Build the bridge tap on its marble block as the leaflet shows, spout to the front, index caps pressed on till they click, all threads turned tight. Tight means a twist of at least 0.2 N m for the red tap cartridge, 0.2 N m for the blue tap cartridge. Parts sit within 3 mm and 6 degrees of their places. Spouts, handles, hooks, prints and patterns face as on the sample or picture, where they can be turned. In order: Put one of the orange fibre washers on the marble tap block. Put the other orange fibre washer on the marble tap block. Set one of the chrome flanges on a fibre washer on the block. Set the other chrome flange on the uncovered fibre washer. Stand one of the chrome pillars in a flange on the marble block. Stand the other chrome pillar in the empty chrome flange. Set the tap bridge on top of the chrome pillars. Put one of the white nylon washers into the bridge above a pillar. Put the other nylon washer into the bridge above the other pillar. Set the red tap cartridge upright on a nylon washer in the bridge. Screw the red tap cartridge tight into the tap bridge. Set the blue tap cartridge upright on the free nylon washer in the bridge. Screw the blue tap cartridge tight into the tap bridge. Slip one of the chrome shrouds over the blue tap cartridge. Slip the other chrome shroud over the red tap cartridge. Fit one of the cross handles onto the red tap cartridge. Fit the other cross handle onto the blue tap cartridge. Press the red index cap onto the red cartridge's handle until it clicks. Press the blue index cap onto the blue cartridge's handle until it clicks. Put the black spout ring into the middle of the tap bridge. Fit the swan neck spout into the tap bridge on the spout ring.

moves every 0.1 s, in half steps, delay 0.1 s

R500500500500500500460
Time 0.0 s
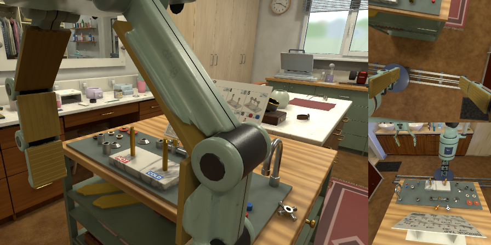C518 R484535292500600500578500437176e407362296

R497502511500498500460
R494504530500496500460
R486506564500492500460
R479510595500488500460
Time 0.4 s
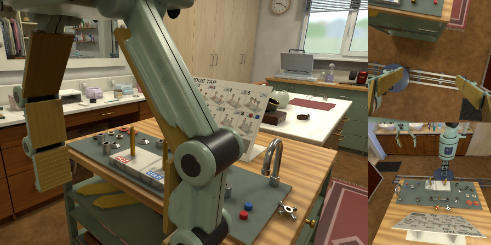C518 R483536296500600500579500439154e407362297

R475514617500484500460
R474516624500484500460
R471514627501482501460
R471514627504482501460
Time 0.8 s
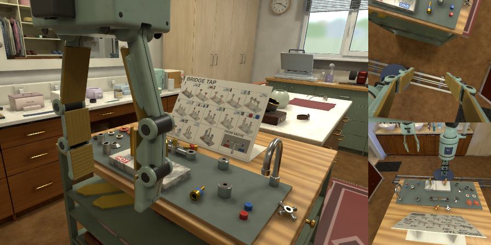C518 R477539320500600498585499448096e405361310

R474514627504484501473
R474516627504484501500
R473516628504482501500
R471514627506482500500
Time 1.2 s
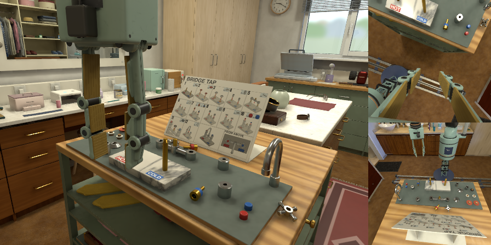C518 R471542347500600498591499459062e404363325

R471514627506484500500
R473514628504484501500
R474516627504482501500
R474516627506482503500
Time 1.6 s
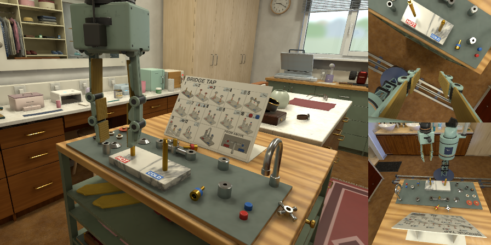C518 R466545370501600498595499469062e403365341

R474514627507482501500
R474516627504484501500
R474514627504484501500
R472514625504482501500
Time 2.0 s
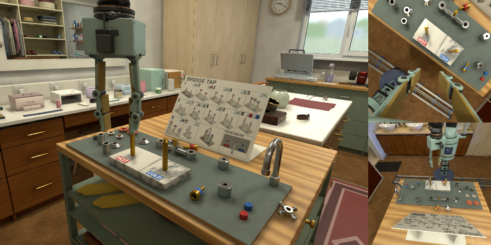C518 R459548400500600498599499483062e401370357

R472516625506482500500
R473516628506484500500
R474516629504484501500
R474514627504482501500
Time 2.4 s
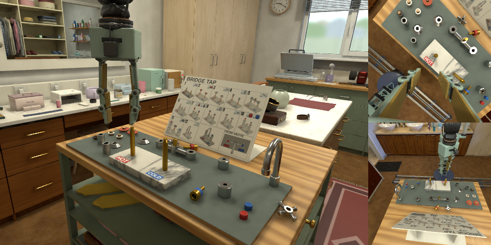C518 R453551427500600498600499495062e398376373

R474516627506482500500
R474514627506484500500
R474514629506484500500
R473516628504482501500
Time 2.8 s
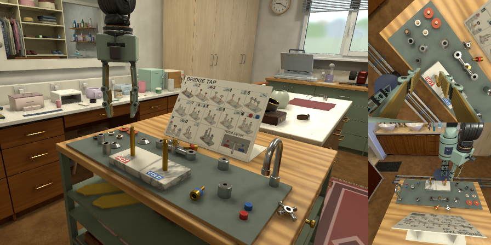C518 R448554450500600498600500506062e395385389

R474516627506482500500
R475516628506484500500
R474516627506484500500
R475516628506482500500
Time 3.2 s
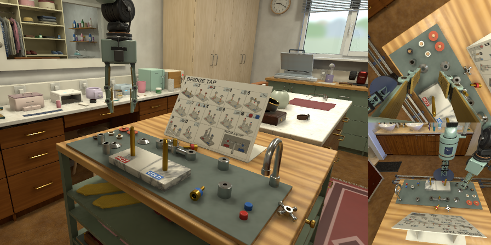C518 R441558480500600498598501520062e391396404

R477522624506482500500
R476532618504484498500
R482546598504488498500
R485560574506490500500
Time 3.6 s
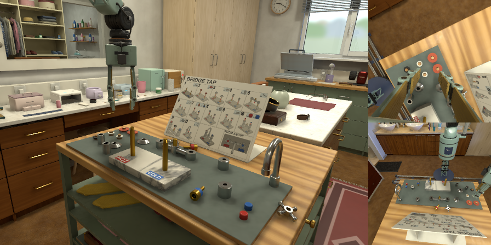C518 R435563505500600498595501532062e388411419

R494570544
R498576526
R500566511506498500500
R503546503
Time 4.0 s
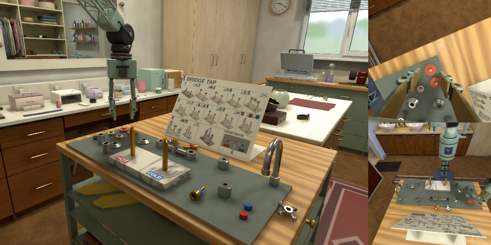C518 R433578514499600498594501535062e388425429

R503524500
hold
hold
R501500499
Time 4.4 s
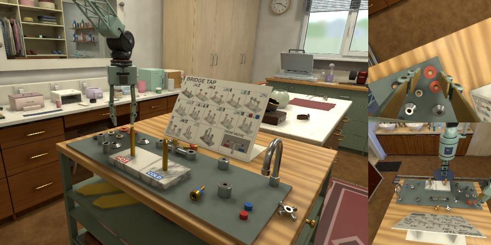C518 R433582514500600500593500536062e389428430

hold
hold
R500512500
R501522501499500499500
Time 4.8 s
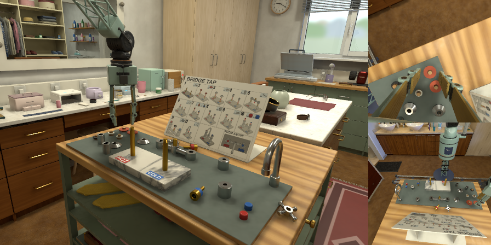C518 R433582514500600500593500536062e389428430

R501530501
R500526500
R500518500
R501510501
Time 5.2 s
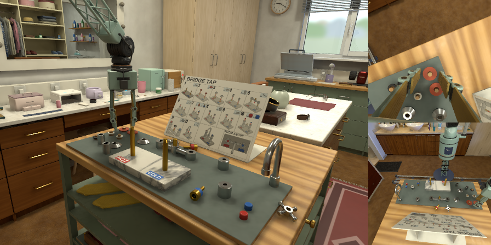C518 R434588514500600499593500536062e390432432

R500504500
R500502500
R500500500500500500475
hold
hold
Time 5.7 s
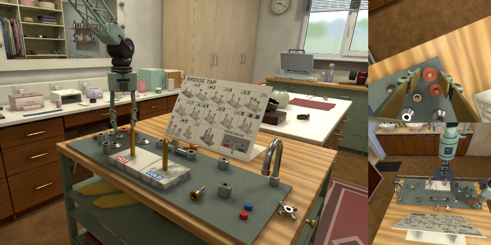C518 R434589514500600499593500536062e390432432

hold
hold
hold
hold
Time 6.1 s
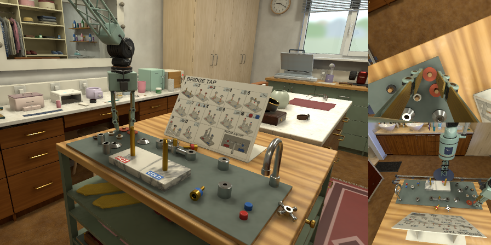C518 R434589514500600499593500536045e390432432

hold
hold
hold
R500482500
R501458496500504500500
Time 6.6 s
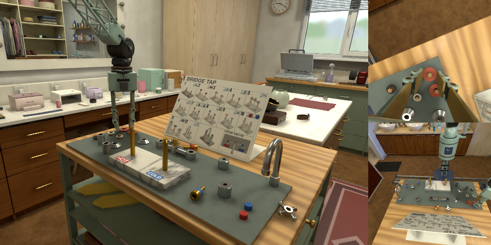C518 R434589514500600499593500536045e390432432

R509426473500516500500
R517410447500528500500
R523402429499536501500
R526402417497540503500
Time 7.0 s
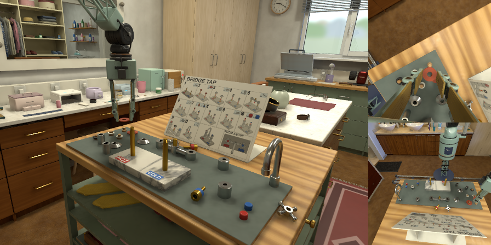C518 R436573507501600501598498522045e389420425

R531416406497544503500
R534432394496546502500
R536456386494546503500
R539476380494544503500
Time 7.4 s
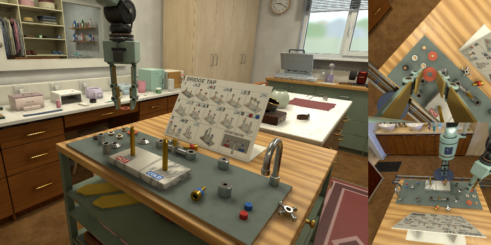C518 R443556487501600502599499490045e390401410

R540490376494544503500
R542496374496542502500
R542500374496542502500
R539502377496540502500
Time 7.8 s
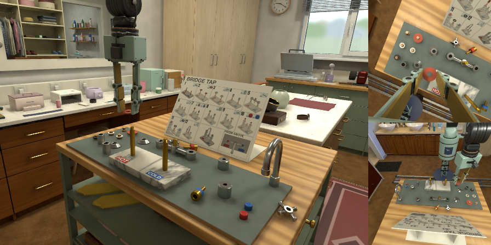C518 R451554461500600501591500459045e396390395

R537502391494536500500
R530508410494530500500
R518516446494518500500
R508524477497508500500
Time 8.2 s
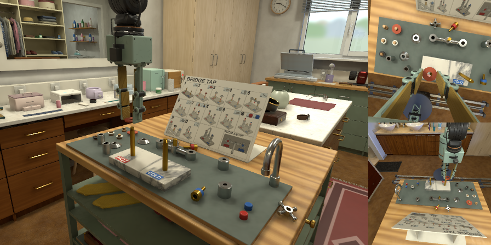C518 R459555440499600501579501438045e401384383

R503520497
hold
R500498500499500499500
hold
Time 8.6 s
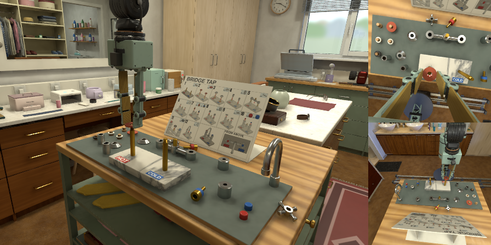C518 R459558439500600500577500437045e403386383

hold
R499510499
R499518499
R500522500
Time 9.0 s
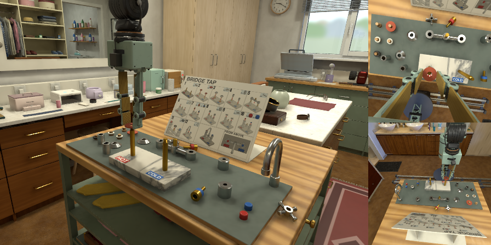C518 R459558438500600499577500437045e403386383

R500516500
R500512500
R500516500
R500534500
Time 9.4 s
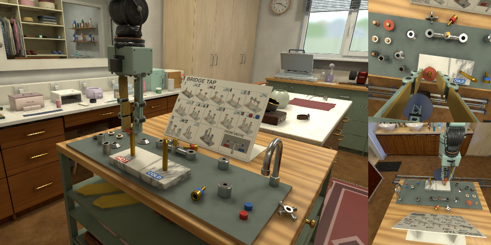C518 R459562439500600499577500437045e404388385

R500560500
R499576499
R500582500
R501566499
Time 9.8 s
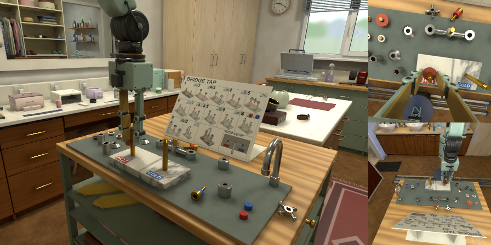C518 R459573439499600499577500437045e409395389

R501544499
R499522499501500499490
R499512499
R499506499
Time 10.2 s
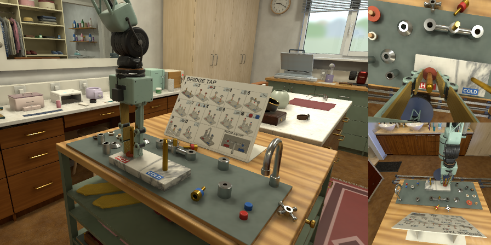C518 R459584439500600500577500437043e412401392

hold
R500504500
R500506500
hold
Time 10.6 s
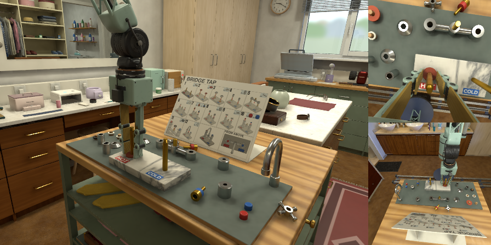C518 R459584439499600499577500437043e413402393

R499506499500500500516
hold
hold
R500504500
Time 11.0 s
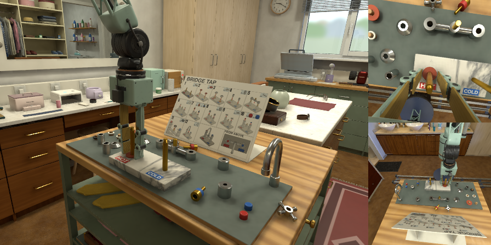C518 R459585438499600499577500437059e413402393

hold
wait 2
R500486500
R500462500
R500424500
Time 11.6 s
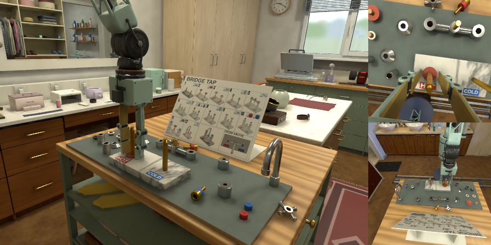C518 R459585438499600500577500437059e413401392

R500396506500500500503
R496384518
R493390540
R485418574
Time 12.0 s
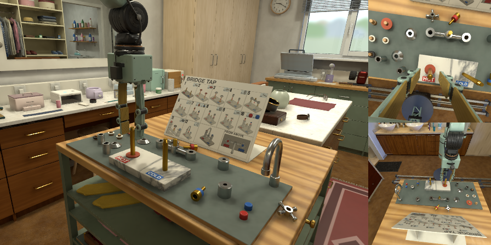C518 R459564440500600500577500437063e405390386

R479450604
R477480621
R475494625
R475510625
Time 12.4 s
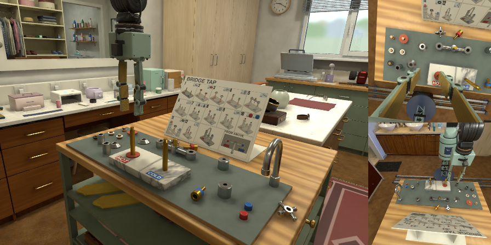C518 R455552459500600499577500436063e398389392

R477526624
R478548617
R479566607
R481586592
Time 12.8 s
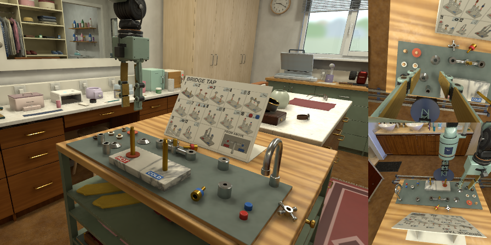C518 R450556484499600497577499436063e395402408

R485596580
R488592563
R490578548
R494554530
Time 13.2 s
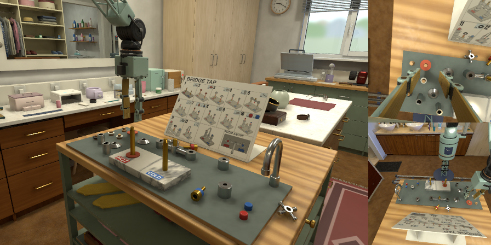C518 R446574500499600497577499436063e396421421

R496536516
R497518506
R500506503504500498500
hold
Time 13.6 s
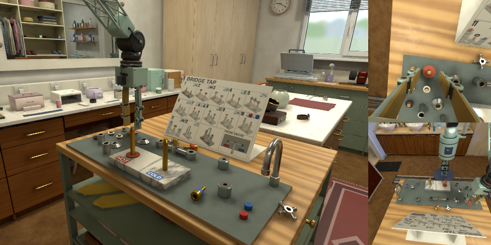C518 R445583505499600498577500437063e397427425

hold
R499512501
R499522501
R499528501
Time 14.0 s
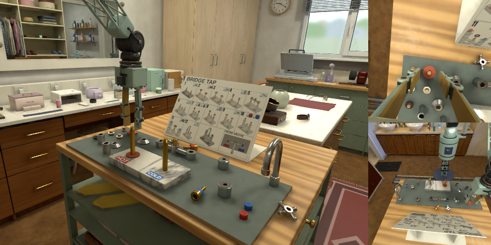C518 R445583505500600500577500437063e397427425

R500524500
R500518500
R500512500
R500506500
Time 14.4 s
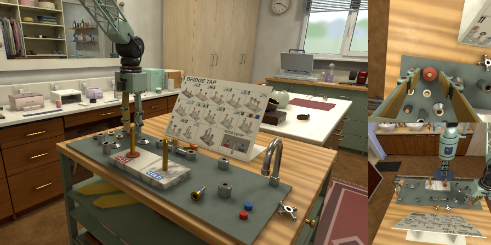C518 R445588505500600500577500437063e397430426

hold
R500500500501500499474
hold
hold
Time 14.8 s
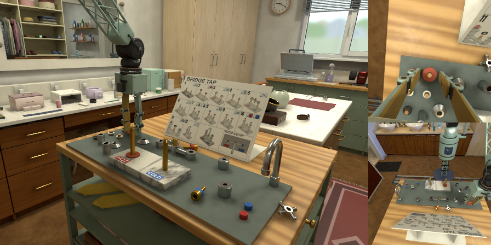C518 R445589505500600500577500437063e397430426

hold
hold
hold
hold
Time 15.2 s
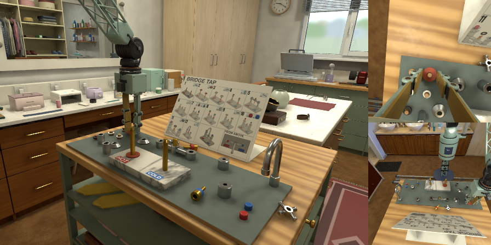C518 R445589505500600500577500437046e397430426

hold
R500482500
R501460496
R513432474
R525422447
R540434417
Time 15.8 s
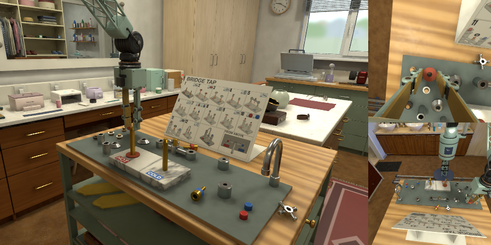C518 R446581503501600501577499437046e396424423

R549456395
R555474387
R555472384
R555472384
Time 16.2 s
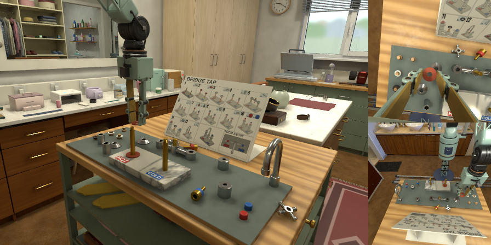C518 R456571483501600502577501437046e402409409

R555472384
R555472384
R555474384
R556474385
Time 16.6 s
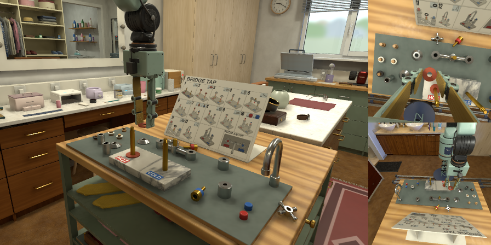C518 R467564458500600502577501437046e408399394

R555472384
R555472384
R553476388
R548482400
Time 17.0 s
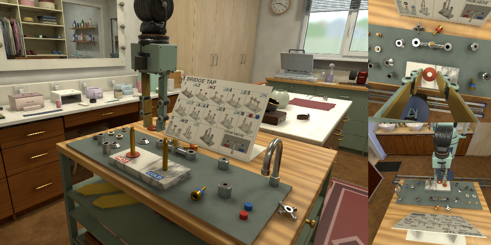C518 R479559434500600502577501437046e414391379

R540490417
R527502445
R515512470
R505512489
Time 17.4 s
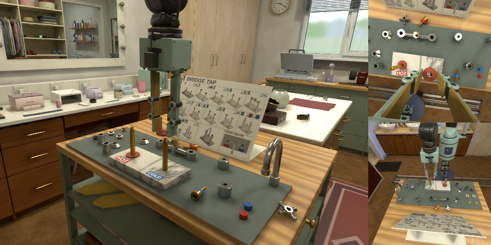C518 R487556417500600502577501437046e419388368

hold
hold
hold
R500510500
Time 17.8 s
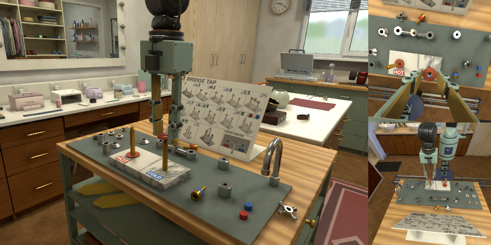C518 R488558415500600500577500437046e419389368

R500520500
R500522500
R500516500
R500512500
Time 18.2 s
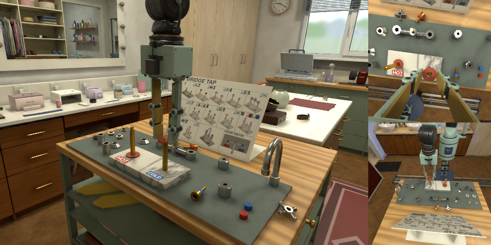C518 R488561415500600500577500437046e420391369

R500516500
R500536500
R500558500
R500578500
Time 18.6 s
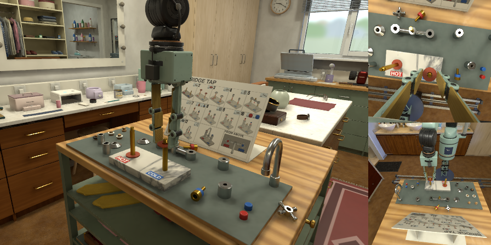C518 R488564415500600500577500437046e422393370

R500582500
R500566500
R500544500
R499520499
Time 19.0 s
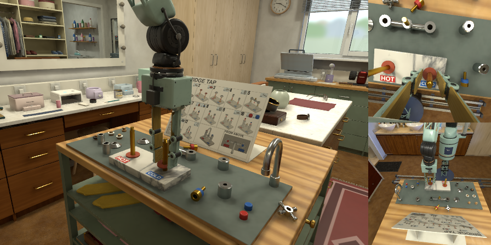C518 R488581415500600500577500437046e429403374

R500510500
R500504500
R500504500500500500513
hold
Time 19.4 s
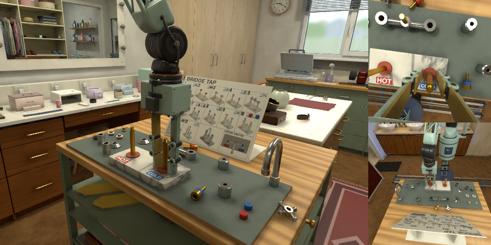C518 R488584415500600500577500437046e430405375

hold
hold
hold
hold
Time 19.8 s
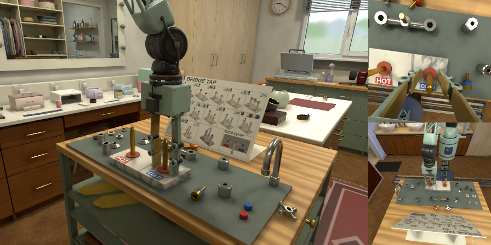C518 R488585415500600500577500437060e430405375

hold
R500480500
R500454500
R499416501
